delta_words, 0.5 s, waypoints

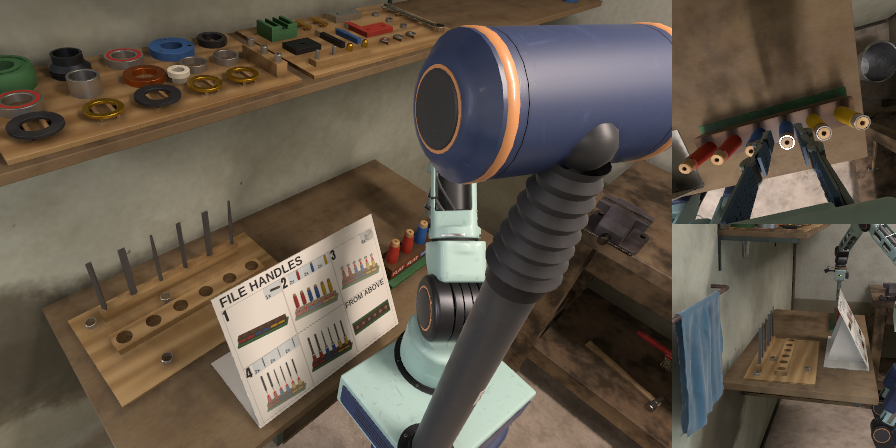R 358 802 1028, 0 100 0, 73 0 68, 38. Base. Camera 942, 6 65 75, 100 -9 0

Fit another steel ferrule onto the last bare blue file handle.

R left 149 up 11 near 29 tipaway 1 tipleft 1 B500500500
